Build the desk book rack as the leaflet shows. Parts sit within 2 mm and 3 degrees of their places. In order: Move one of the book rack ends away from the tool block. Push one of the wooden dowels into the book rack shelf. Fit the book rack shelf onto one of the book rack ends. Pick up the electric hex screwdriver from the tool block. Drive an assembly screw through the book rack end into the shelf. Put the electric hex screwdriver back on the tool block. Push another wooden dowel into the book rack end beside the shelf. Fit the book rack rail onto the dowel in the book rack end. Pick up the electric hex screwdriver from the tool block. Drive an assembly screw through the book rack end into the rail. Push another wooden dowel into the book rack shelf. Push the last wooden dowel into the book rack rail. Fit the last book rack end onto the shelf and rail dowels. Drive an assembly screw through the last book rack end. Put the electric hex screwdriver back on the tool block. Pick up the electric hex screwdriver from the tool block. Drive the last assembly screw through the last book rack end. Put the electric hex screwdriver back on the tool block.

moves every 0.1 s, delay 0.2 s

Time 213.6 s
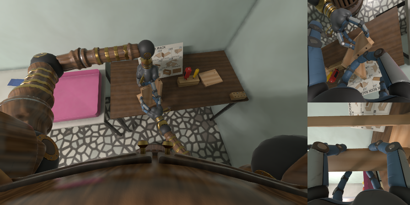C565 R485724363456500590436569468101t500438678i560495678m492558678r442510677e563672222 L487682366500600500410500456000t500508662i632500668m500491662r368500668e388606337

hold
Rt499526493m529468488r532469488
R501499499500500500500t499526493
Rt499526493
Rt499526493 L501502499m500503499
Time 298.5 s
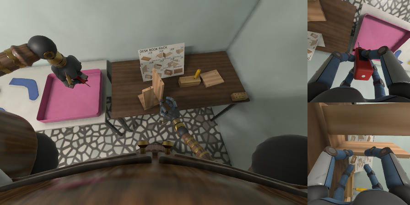C565 R519734359459516590560430540056t500462678i538500679m500538679r462500679e588667218 L387656362490597523465518408031t500526676i515489672m479475676r466513679e327575267

R505486490492500497500 Lt504470479
R503493496 Lt504470479
Lt504470479
Lt504470479
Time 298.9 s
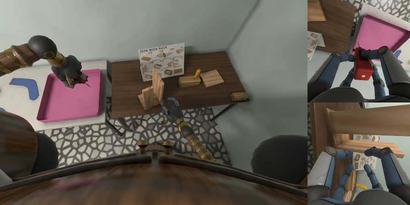C565 R522728355459529587555432549056t500462678i538500679m500538679r462500679e590663208 L387656362490597523465518408031t500526676i515489672m479475676r466513679e327575267

Lt504470479
Rt500497502i504500501m500503501r496500502 Lt504470479
Rt500481506i525500506m500518505r471500506 Lt504470479
Rt500456506i562500503m500544506r435500502 Lt504470479
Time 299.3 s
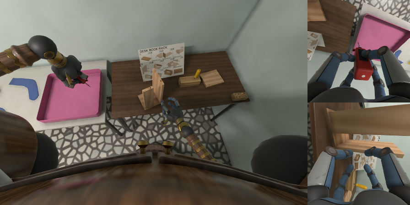C565 R522729355459529587556432548057t500462679i539500679m500538679r461500679e590663208 L387656362490597523465518408031t500526676i515489672m479475676r466513679e327575267

Rt500444500i586500487m500560500r411500484 Lt504470479
Rt500453495i569500480m500552495r426500475 Lt504470479
Rt500471494i539500482m500530493r465500483 Lt504470479
Rt500486496i516500489r486500490 Lt504470479m512540473
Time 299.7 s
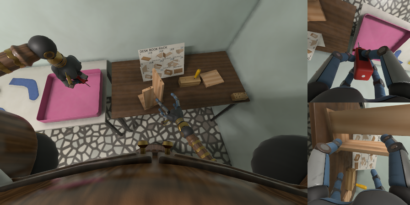C565 R522729355459529587556432548175t500403683i622500674m500598683r372500671e590663208 L387656362490597523465518408031t500526676i515489672m479475676r466513679e327575267

Ri513500490r491500492 Lt504470479r555494457
Rt500500499i509500492 Lt504470479
R504497499499500499500t500511500m500495500 L498499498t504470480
R509493499497502498500t500514500m500489500 L492500497500498500500t504470480
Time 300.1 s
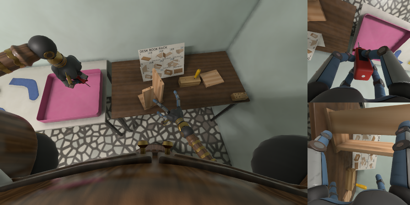C565 R522729355459529587556432548195t500389679i642500662m500609679r356500659e590663208 L387656362490597523465518408031t500525676i515489672m479475676r466513679e327575267

R517486500494504498500t500512500i503500497m500488500 L484502495500496500500t504470480
R526478501491507496500t500507500m500489500 L473504493500495500500t504470480
R533472502488509495500t500505500m500489500 L464506492500494501500t504470479
R538469503487509494500t500504500m500488500 L459508492500493501500t504470479e497499476
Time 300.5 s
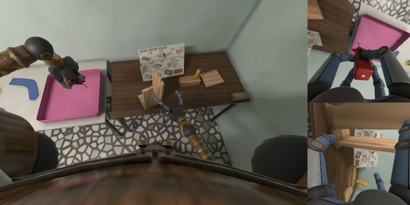C565 R531722355468541586556435552168t500406679i642500661m500594679r354500657e585662201 L377658360488597522471518406031t500525676i515489672m479475676r466513679e326576261

R540468504486510494500t500505500m500489500 L457508492500492501500t504470479e498499477
R541468505486511494500t500507500m500488500 L457508492500492501500t504470480e499502477
R541468504486510493500t500508500m500488500 L459507492501492501500t504470479e500502479
R542468504485510493500t500508500m500488500 L462507492501493501500t504470479e500501481
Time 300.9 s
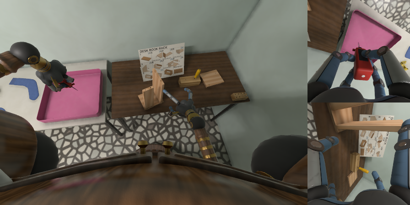C565 R547710357483558580558441556149t500412679i642500661m500581679r354500657e575663198 L360662357486597521481518403031t500525676i515489672m479475676r466513679e326576251

R542468505485511493500t500508500m500488500 L468505493500494501500t504470479e500501486
R541468505486511493500t500508500m500488500 L478503494500496501500t504470479e500500490
R541469505486511494500t500508500m500488500 L488501496500498501500t504470479
R541469505485511494500t500508500m500488500 L496499498t504470479
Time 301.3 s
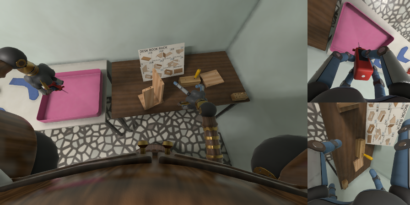C565 R565696358501575566561447559123t500423679i642500661m500566679r354500657e569668211 L345665355484597520489518402031t500525676i515489672m479475676r466513679e326577244

R541468505485511493500t500510500m500488500 Lt504470479m511540473
R541468506485511493500t500512500m500488500 L502497499t504470479
R540469505485510493500t500512500m500488496 Lt504470479
R537471504486510494500t500512500m500487491 Lt504470479
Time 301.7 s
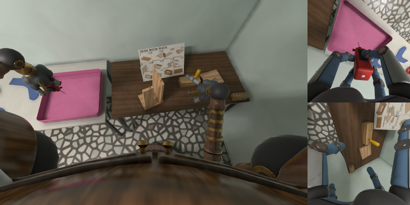C565 R584683360518586547566454560096t500435679i642500661m500551679r354500657e563674236 L344666354483597519490518402031t500525676i515489672m479475676r466513679e326577243

R531476504488509495500t500512500m500489488 Lt504470479
R522482503491506496500t500513497m500488488 Lt504470479
R513489502495504497500t500513492m500489493 Lt504470479
R506495501498502498500t500511490m500490497 Lt504470479
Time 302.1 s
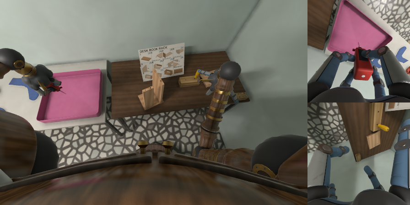C565 R598673360528591529570460559064t500452678i642500661m500535666r354500657e559673260 L344666354483597519490518402031t500525676i515488672m479475676r466513679e326577242

Rt500510489m500490499 Lt504470479
Rt500512491m500494499 Lt504470479
Rt500509495m500494499 Lt504470479
Rt500506498 Lt504470479
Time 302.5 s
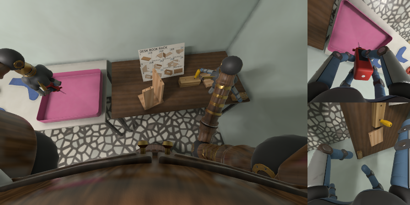C565 R599672361531591526570460559036t500468665i642500661m500523663r354500657e558673263 L344666354483597519490518402031t500525676i515488672m479475676r466513679e326577243

Rt500504500 Lt504470479
Rt500504500m500499500 Lt504470479
R502500499t500505500 Lt504470479
Rt500502499m500498499 Lt504470479
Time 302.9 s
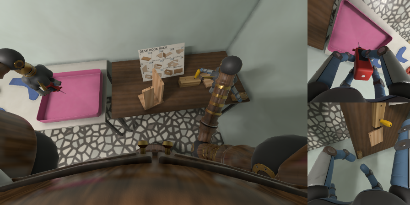C565 R599672361531591526570460559025t500475663i642500661m500520663r354500657e558673263 L344666354483597519490518402031t500525676i515488672m479475676r466513679e326577243

Rt500506496i501500499m500490494r504500504 Lt504470479
R501500499t500501499i504500496m500499499r500499500 Lt504470479
Rt500505498i502500498m500494497r504500503 Lt504470479
Rt500498502i505500496m500504503r498500498 Lt504470479
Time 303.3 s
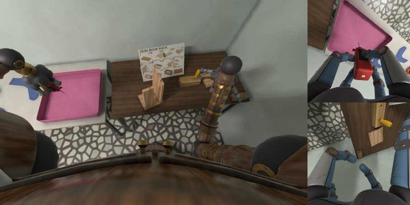C565 R599672361531591526570460559016t500480661i641500662m500515660r356500659e558673263 L344666354483597519490518402031t500525676i515488672m479475676r466513679e326577243

R500499500t500500502i503500497m500505503 Lt505470479
R500499501i505500496 Lt505470479
R499500503501499501500i505500496 Lt505470479
R498500504501499502500 Lt505470479
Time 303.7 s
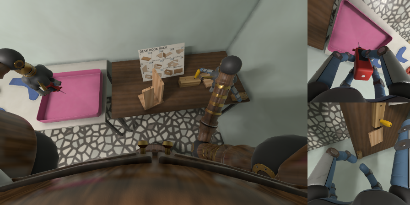C565 R599672361531591526570459559019t500480663i641500662m500519662r354500658e558673264 L344666354483597519490518402031t500525676i515488672m479475676r466513679e326577243

R497499505501499502500i503500497 Lt505470479
R496498507501498502500 Lt505470479
R496498508501498502500e503499507 Lt505470479
R495498509502498502500 Lt505470479
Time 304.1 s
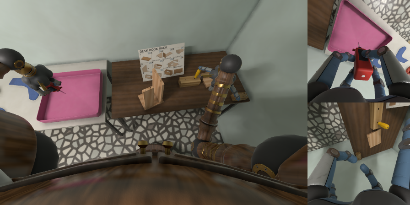C565 R597672364528592528570461560020t500480663i646500658m500520662r354500657e558672266 L344666354483597519490518402031t500525676i515488672m479475676r466513679e326577243

R495498510502498502500 Lt505470479
R494498512502498502500 Lt505470479
R494498513502498503500e504498509 Lt505470479
R493497513502497503500e506498509 Lt505470479
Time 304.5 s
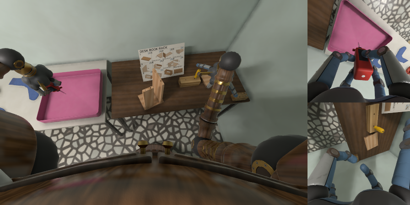C565 R594671370524592531569461561020t500480663i646500657m500520662r354500657e559672269 L344666354483597519490518402031t500525676i515488672m479475676r466513679e326577243

R494496513502497503500e505498509 Lt505470479
R493496514503497503500e505498510 Lt505470479
R494496515503497503500e506498510 Lt505470479
R494495515502497503500e507497511 Lt505470479
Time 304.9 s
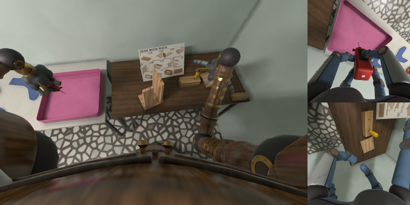C565 R590669376519592535568462563020t500480663i646500657m500520662r354500657e561671272 L344666354483597519490518402031t500525676i515488672m479475676r466513679e326577242

R494495515502496502500e508496511 Lt505470479
R495496515502496502500e509496509 Lt505470479
R495495515502497503500e510496510 Lt505470480m511540474
R496495514502497503500e511496510 Lt505470480
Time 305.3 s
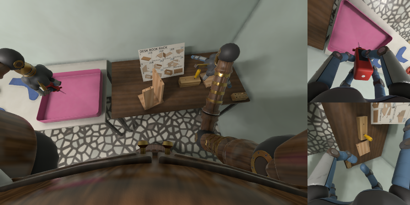C565 R586668384514591538566463565020t500480663i646500657m500520662r354500657e565669277 L344666354483597519490518402031t500525676i515488672m479475676r466513679e326577242

R497497513502496502500e512497509 Lt505470479
R498497512502496502500e514496508 Lt505470479
R498498511501497502500e515495508 Lt505470479
R499499510501497502500e516495508 Lt505470479
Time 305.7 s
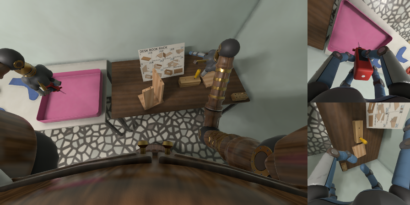C565 R584666391509591541564463568020t500480663i646500657m500520662r354500657e570667281 L344666354483597519490518402031t500525675i515488672m479475676r466513679e326577242

R501500509500496502500e517495507 Lt505470479
R502501508500497502500e518494506 Lt505470479
R504502507499497502500e519494505 Lt505470479
R505505504499497501500e519494504 Lt505470479
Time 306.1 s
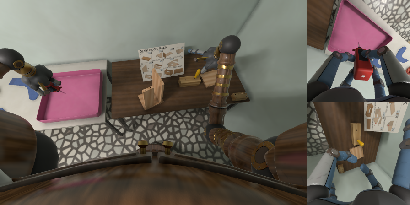C565 R584666395505591541561465571020t500480663i646500657m500520662r354500657e578665283 L344666354483597519490518402031t500525675i515488672m479475676r466513679e326577242

R505506503498497501500e520495502 Lt505470479
R506508501498498502500e521494501 Lt505470479
R508509499497498502500e521494500 Lt505470479
R509511497497498501500e521494498 Lt505470479
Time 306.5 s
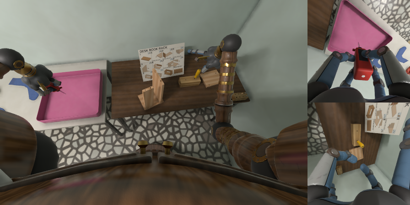C565 R585670397503592538559468574020t500480663i646500657m500520662r354500657e586663284 L344666354483597519490518402031t500525675i515488672m479475676r466513679e326577242

R510513496497499500500e521494497 Lt505470479
R511514494496499500500e521494497 Lt505470479m511540473
R511515492495498501500e521493496 Lt505470479
R512517491495499501500e521493495 Lt505470479
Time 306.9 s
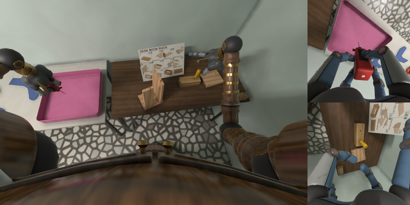C565 R589676396502594533557472577020t500480663i646500657m500520662r354500657e595661282 L344666354483597519490518402031t500525675i515488672m479475676r466513679e326577242

R513518489495500500500e520494493 Lt505470479
R514519487495500500500e520494493 Lt505470480
R514519485495500501500e519494492 Lt505470480
R514519484494500500500e518494492 Lt505470479
